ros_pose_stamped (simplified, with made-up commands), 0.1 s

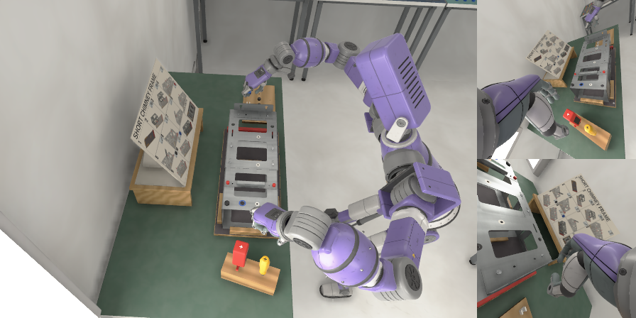R 558 -358 230, 18 -18 -97, 83 55 5, 14, tips 17 26 107, 18 68 107, 6 44 74, -10 40 66. L 498 353 393, 0 0 -100, -68 73 0, 60, tips 15 -9 124, 24 -84 125, 6 -84 125, -10 -40 66. Base. Camera 580 769 1211, 1 -62 -78, -100 -5 3
right_pose: {position: {x: 0.5577, y: -0.3583, z: 0.2296}, orientation: {x: 0.472, y: 0.872, z: -0.036, w: 0.124}}
right_gripper: {position: 0.0143}
right_thumb: {thumb_x: 0.0169, thumb_y: 0.0262, thumb_z: 0.1067}
right_index: {index_x: 0.0177, index_y: 0.0676, index_z: 0.1073}
right_middle: {middle_x: 0.0061, middle_y: 0.0435, middle_z: 0.0741}
right_ring: {ring_x: -0.0098, ring_y: 0.0400, ring_z: 0.0659}
left_pose: {position: {x: 0.4980, y: 0.3531, z: 0.3929}, orientation: {x: 0.366, y: -0.931, z: 0.001, w: 0.000}}
left_gripper: {position: 0.0600}
left_thumb: {thumb_x: 0.0151, thumb_y: -0.0093, thumb_z: 0.1244}
left_index: {index_x: 0.0236, index_y: -0.0841, index_z: 0.1255}
left_middle: {middle_x: 0.0064, middle_y: -0.0845, middle_z: 0.1253}
left_ring: {ring_x: -0.0097, ring_y: -0.0400, ring_z: 0.0661}
base: {forward: 0.0000, left: 0.0000, turn_left: 0.000}

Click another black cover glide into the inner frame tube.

right_pose: {position: {x: 0.5480, y: -0.3995, z: 0.1997}, orientation: {x: 0.489, y: 0.860, z: -0.047, w: 0.137}}
right_thumb: {thumb_x: 0.0168, thumb_y: 0.0260, thumb_z: 0.1073}
right_index: {index_x: 0.0177, index_y: 0.0676, index_z: 0.1072}
right_middle: {middle_x: 0.0061, middle_y: 0.0435, middle_z: 0.0742}
right_ring: {ring_x: -0.0098, ring_y: 0.0400, ring_z: 0.0660}
left_pose: {position: {x: 0.4979, y: 0.3531, z: 0.3929}, orientation: {x: 0.366, y: -0.931, z: 0.001, w: 0.000}}
left_gripper: {position: 0.0603}
left_index: {index_x: 0.0236, index_y: -0.0839, index_z: 0.1255}
left_middle: {middle_x: 0.0063, middle_y: -0.0846, middle_z: 0.1254}
left_ring: {ring_x: -0.0097, ring_y: -0.0400, ring_z: 0.0662}
base: {forward: 0.0001, left: 0.0000, turn_left: 0.000}
